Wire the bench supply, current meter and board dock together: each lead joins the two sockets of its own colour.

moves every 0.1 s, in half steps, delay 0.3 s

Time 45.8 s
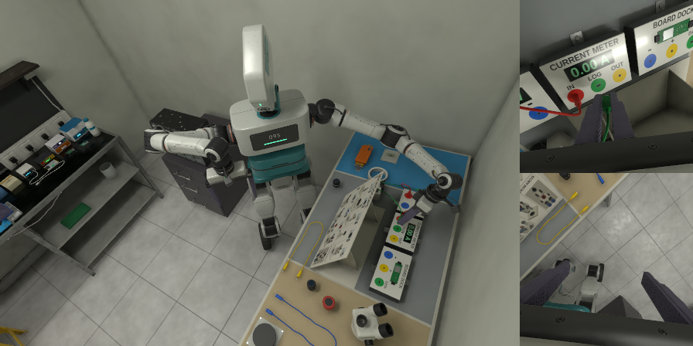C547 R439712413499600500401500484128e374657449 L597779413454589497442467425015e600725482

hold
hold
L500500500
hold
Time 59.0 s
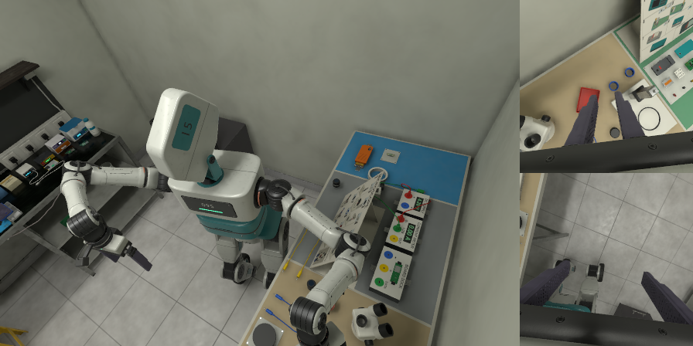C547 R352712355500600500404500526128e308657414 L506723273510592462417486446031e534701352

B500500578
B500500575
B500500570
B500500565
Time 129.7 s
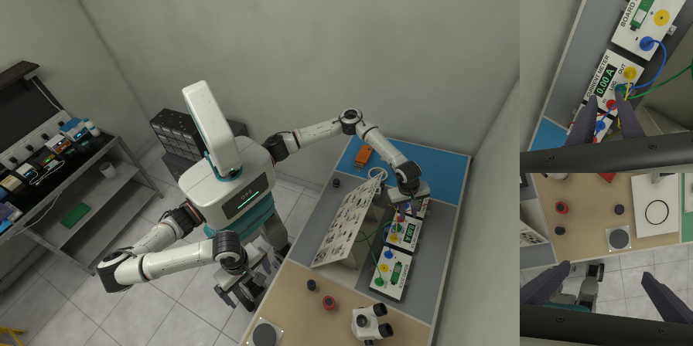C547 R454712331500600500425500434128e380657326 L602761412520598493403518485031e555692479

L584504622502416461500e491508522
L584516622502418459500
L583522620500420455500
L577532621496422455500
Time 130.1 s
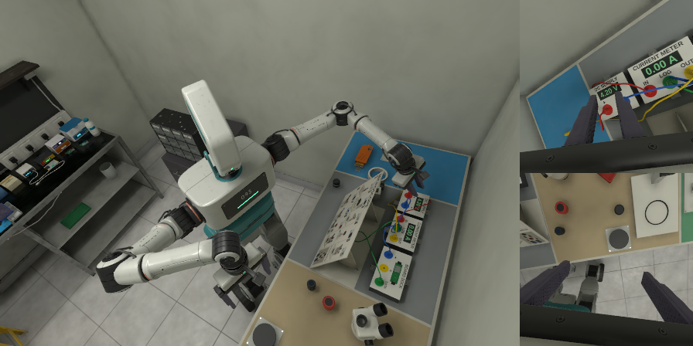C547 R454712330500600500425500434128e380657326 L618757438545589506436537433031e550695497

L566544618489422459500
L548560617479422467500
L528574614472420476500
L507586610467418485500
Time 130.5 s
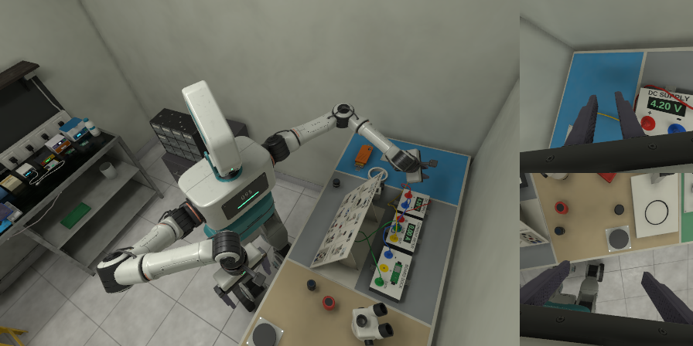C547 R454712330500600500425500434128e380657326 L634762460558575533490547412031e550698498

L492584597465424485500e508520486
L481568575473442474500
L480552555484464468500
L489544532492484473500
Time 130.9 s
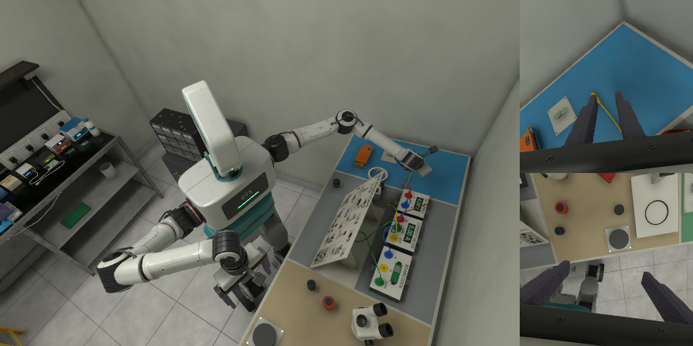C547 R454712330500600500425500434128e380657326 L640779488543574552556523421031e552703493

L497536516498496484500
L501520504
hold
hold
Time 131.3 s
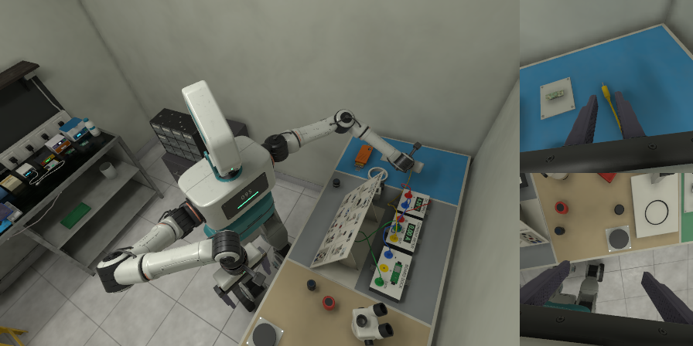C547 R454712331500600500425500434128e380657326 L637790498545572553576501434031e551706498

L505502507503502497503
L512506515506500493500
L518512521511500489500
L522518524517500487500
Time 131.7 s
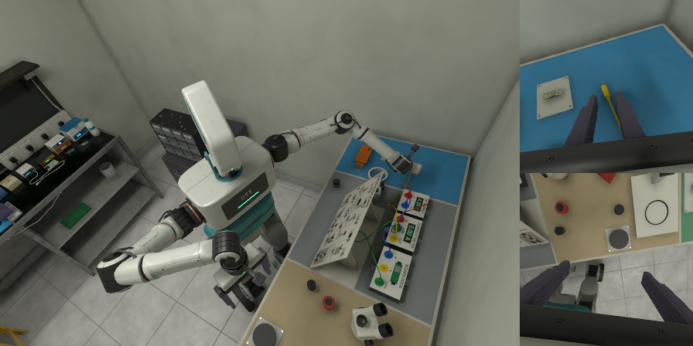C547 R454712330500600500425500434128e380657326 L637792498547570553575500434031e551707498

L521524526517500487500
L518530521513500489500
L512528515
L507522506
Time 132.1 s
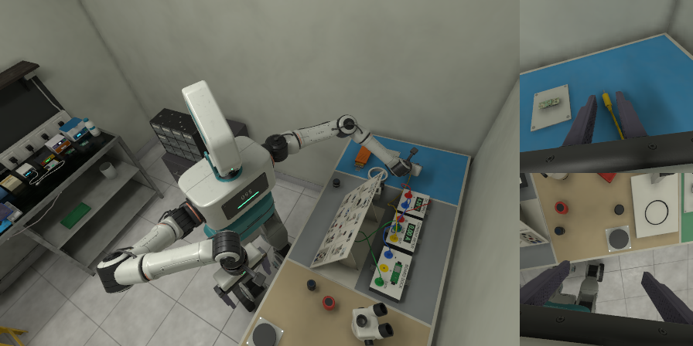C547 R454712330500600500425500434128e380657326 L641795503552561560575500434034e552710494

L503510503
hold
hold
L500500500500500500466
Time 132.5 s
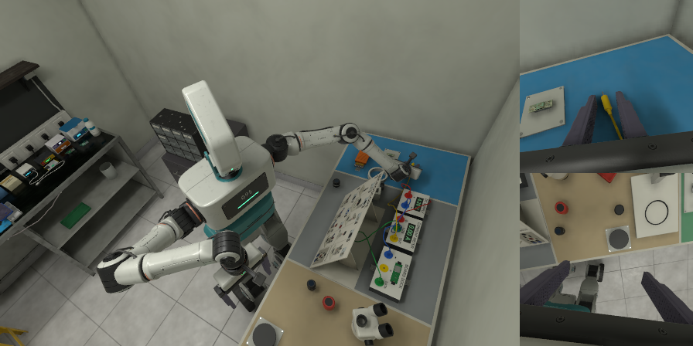C547 R454712330500600500425500434128e380657326 L644800506554556562575500434034e553715488

hold
hold
hold
hold
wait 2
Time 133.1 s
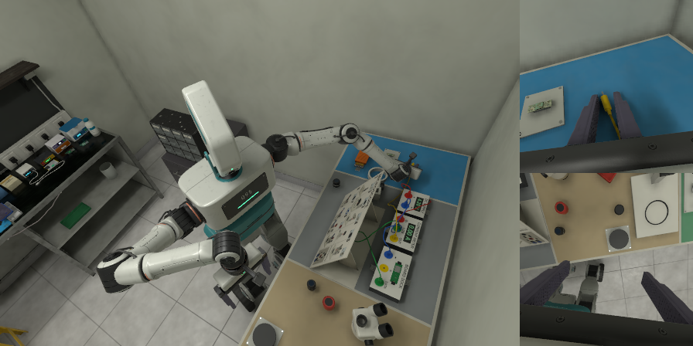C547 R454712330500600500425500434128e380657326 L644800506554556562575500434026e553715487

hold
L493482505501500502500
L483462511505496509500
L448458528513490529500
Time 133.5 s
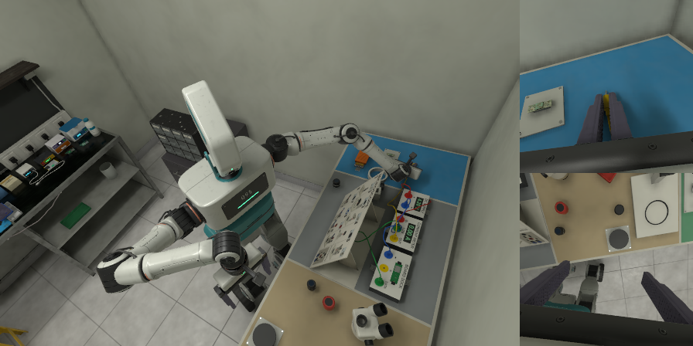C547 R454712330500600500425500434128e380657326 L644800506554556562575500434011e553715487

L418464537516486548500
L406454505496486559500
L408438460470488562500
L427426420450490555500
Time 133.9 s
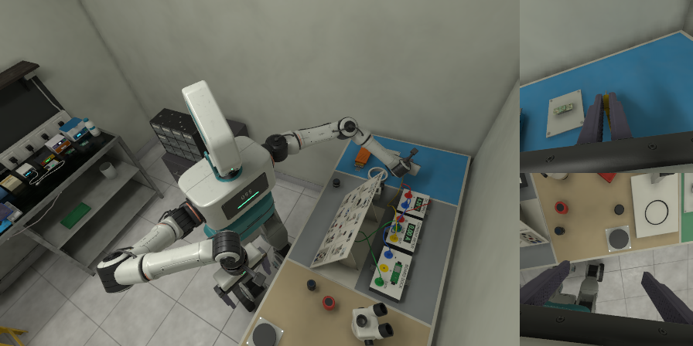C547 R454712330500600500425500434128e380657326 L636793510543559568577515438011e553711492

L453420398441492541500
L471416387439492531500
L482414383446490522500
L502418386467486504500
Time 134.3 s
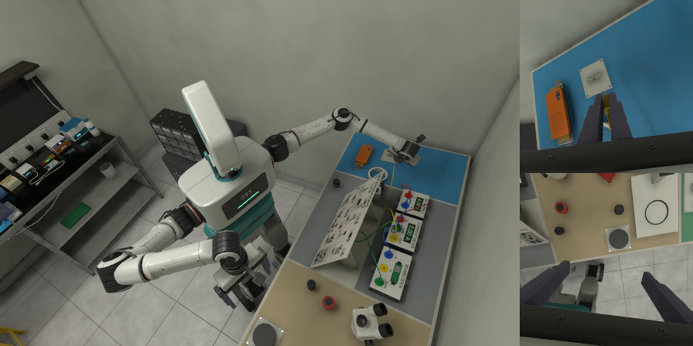C547 R454712330500600500425500434128e380657326 L619780500509585551571531437011e550704500

L521424392492486484500
L532436403518502461500
L530446408534524449500
L503450401530556459500
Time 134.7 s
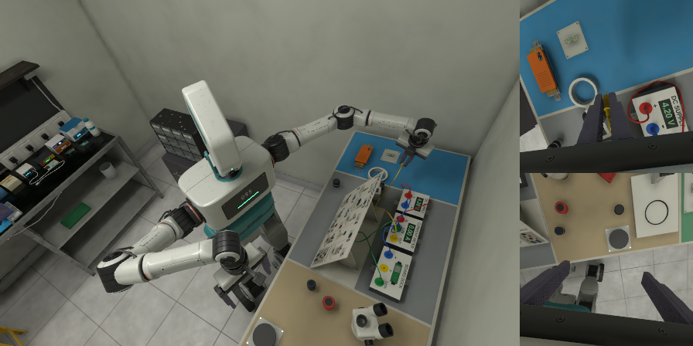C547 R454712330500600500425500434128e380657326 L617764478496597522573518434011e551699496

L473452393518582478500e493484515
L450458390509592495500
L442464389504596505500
L435476383496596512500
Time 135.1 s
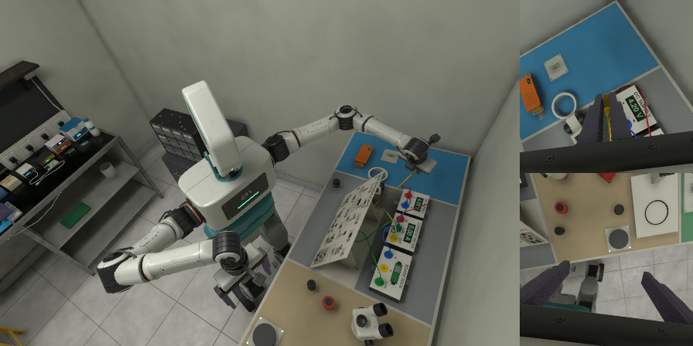C547 R454712330500600500425500434128e380657326 L621751457531588535563509423011e553695491

L430490377487594518500
L430502375474590521500
L428516375462586525500
L426528376451582529500
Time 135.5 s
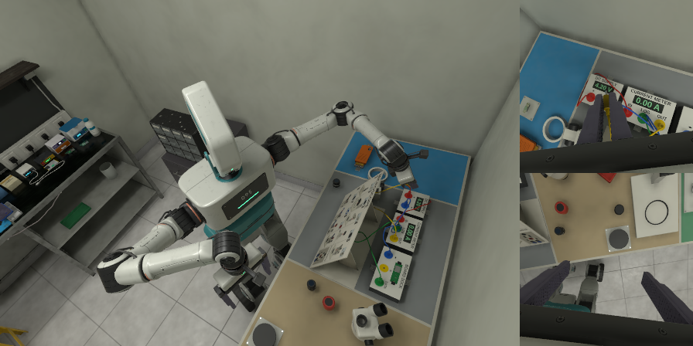C547 R454712330500600500425500434128e380657326 L607743429547588504490510401011e551694496

L427538378442572532500e495520515
L429546379437552538500
L434550386443530547500
L445556403463500561500
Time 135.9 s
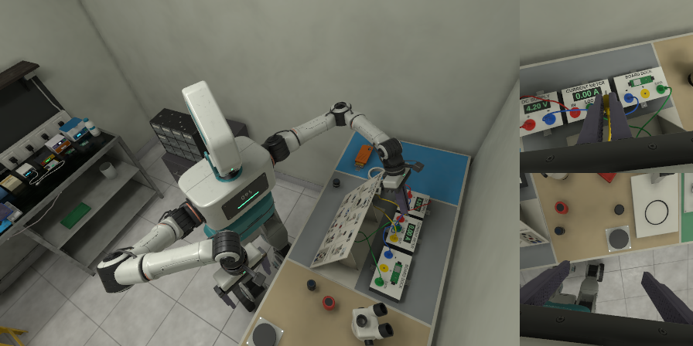C547 R454712330500600500425500434128e380657326 L593746405523590462440483422011e550697500

L457558424488476575500
L468550450516460577500
L479540474536454572500
L489532487548450565500
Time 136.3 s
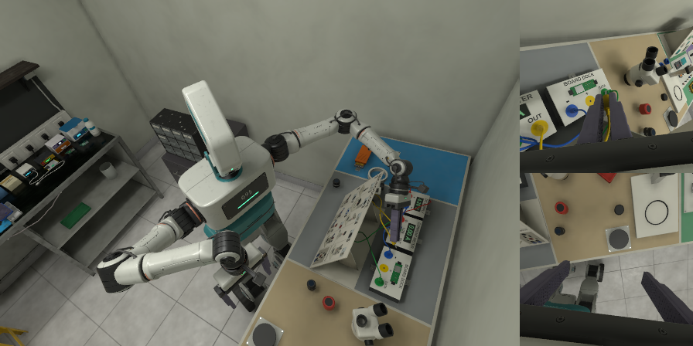C547 R454712330500600500425500434128e380657326 L577758379479567429446432451011e552703493

Re502500499 L495534493555446561500e510478434
L498536494557444556500e506474430
L498538494558444551500e502486426
L498540494555446544500e499494428
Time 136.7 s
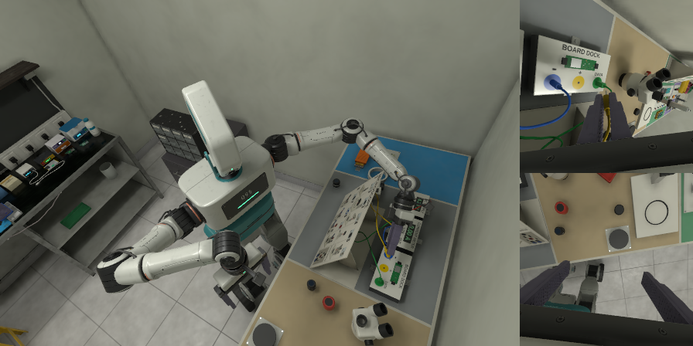C547 R454712330500600500425500434128e380657326 L573767374467571438506436423011e556704479

L499544496550450537500
L499544496537462525500
L499542498525476514500
L500526500511488507500
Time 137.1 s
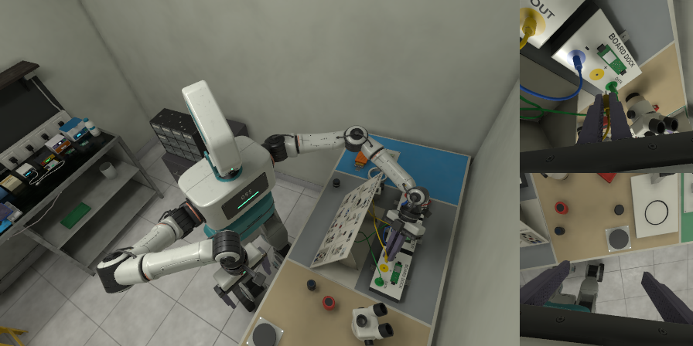C547 R454712330500600500425500434128e380657326 L572776373461580455555481419011e557701464

hold
hold
L500498500500500500500
hold
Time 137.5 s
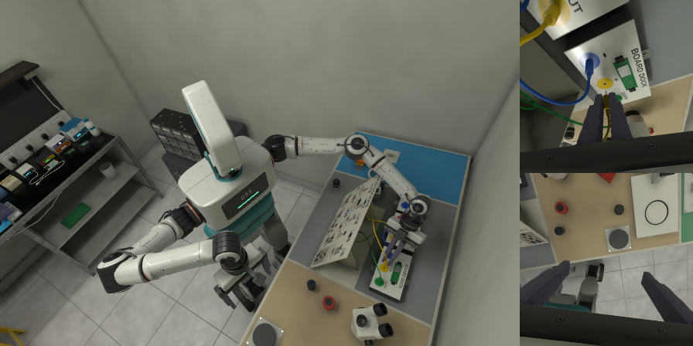C547 R454712330500600500425500434128e380657326 L572783372459583461569500427011e556703455

L500502500
L500510500503500503500
L500518500507500506500
L498518501
L500514500
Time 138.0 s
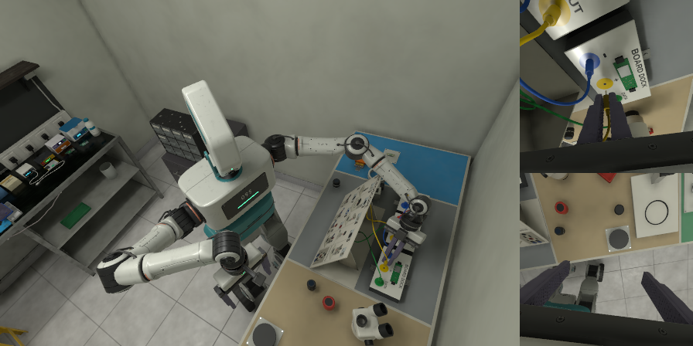C547 R454712330500600500425500434128e380657326 L572783372459583461569500427011e556703455

L501510502
L500510500
L500512500
L501514502
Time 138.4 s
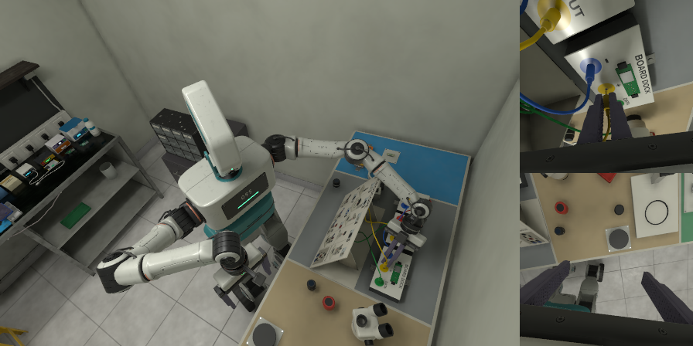C547 R454712330500600500425500434128e380657326 L572786372457583464569504427011e555706451

L500520504504500499500
L499530509
L500536513508502499500
L501540515510502498500
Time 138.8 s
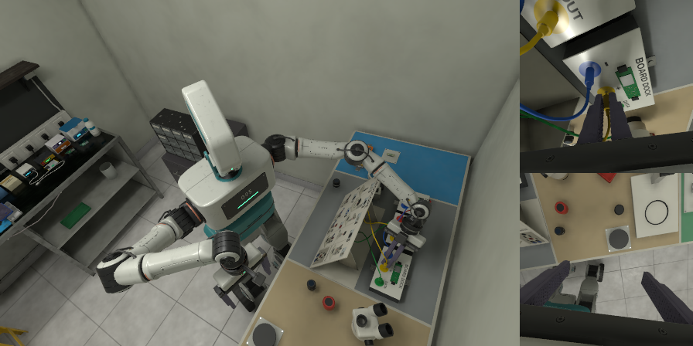C547 R454712330500600500425500434128e380657326 L572788372457582463569503427011e555707451

L500540517
L499532515
L500520511506500498500
L500510504502500499500
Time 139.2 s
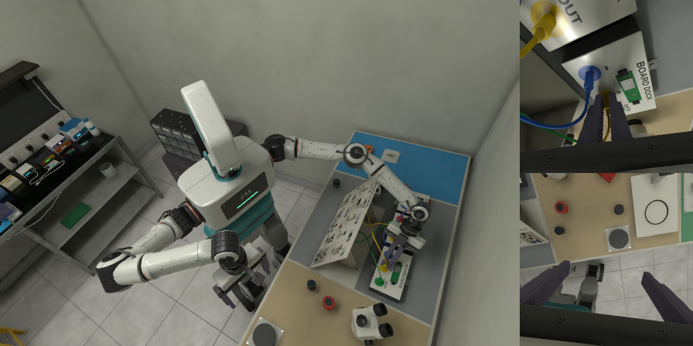C547 R453712331500600500425500434128e380657326 L572790372457583464569504427011e554709449

L499502503
L498496501501500502500
L498494501
hold
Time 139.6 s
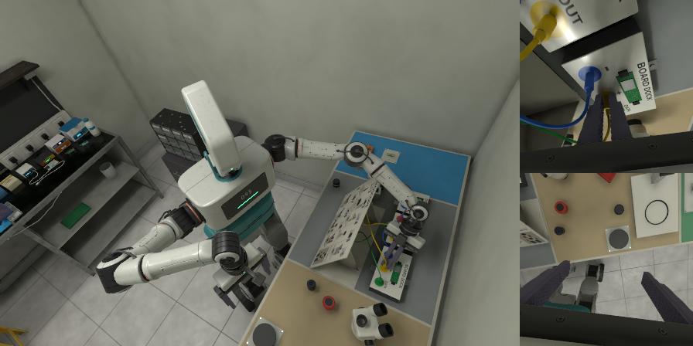C547 R454712330500600500425500434128e380657326 L572790372457582463569503428011e555709450

hold
L498494501500502500520
hold
hold
L500498500
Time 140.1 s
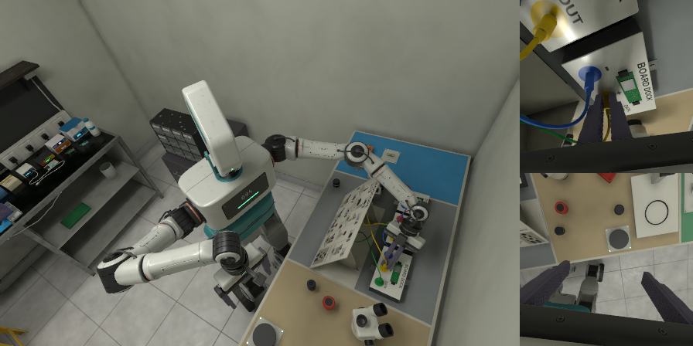C547 R454712330500600500425500434128e380657326 L572790372457582463569503428011e555709451

L505492502
L512476510
L525452521
L533430532
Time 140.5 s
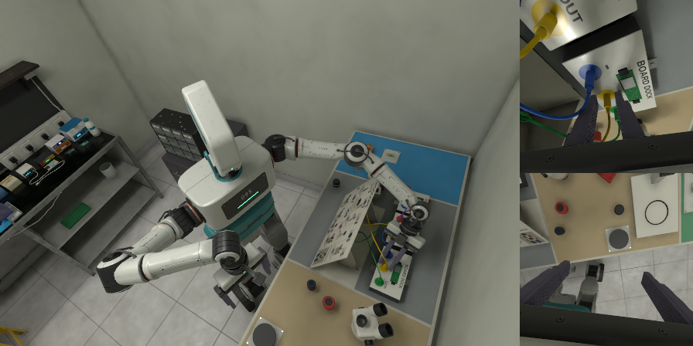C547 R454712330500600500425500434128e380657326 L572790372457582463568503427031e555708450

L543414541503500497500
L547406551506500493500
L548404561511500489500
L551408573517500483500
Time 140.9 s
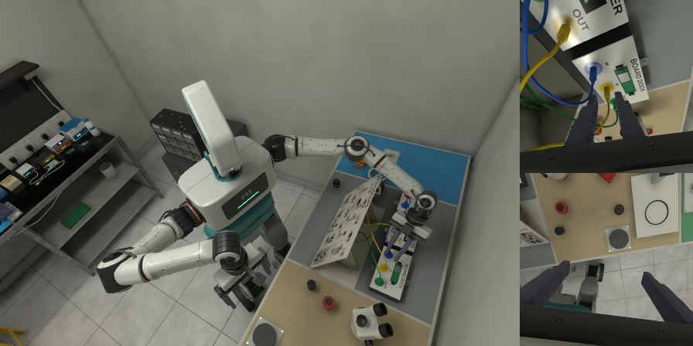C547 R454712330500600500425500434128e380657326 L578778378457583463569503427031e556704453

L552414581521500475500e494430534
L552418587526500471500e490436536
L551426590530500467540e489450534
L550438584532500465540
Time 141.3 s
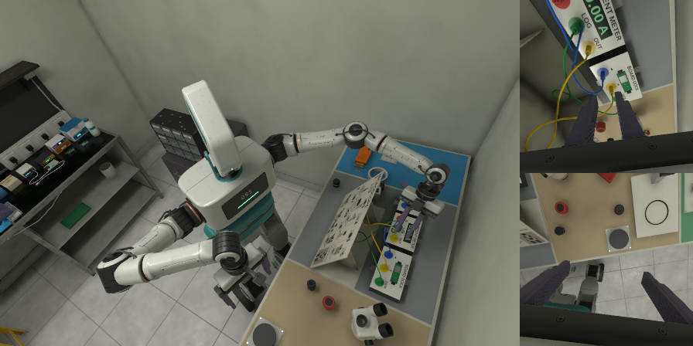C547 R454712330500600500425500434128e380657326 L588760390465588470569503428031e556693460

L544452571529500468540
L531466555523500476539e494482517
L520480535514500486500e498496511
L509494514506502493500
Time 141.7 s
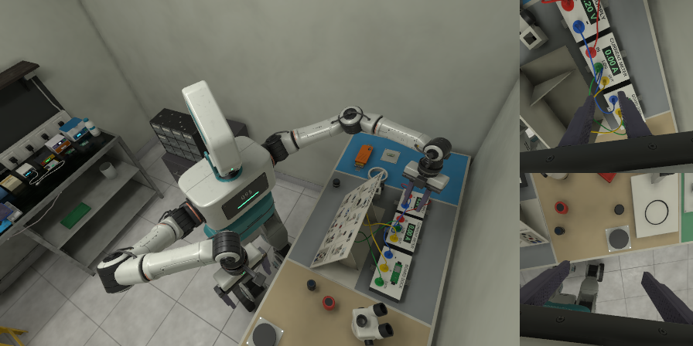C547 R454712330500600500425500434128e380657326 L600742410491599491570500429052e553681468

L503500501
hold
hold
hold
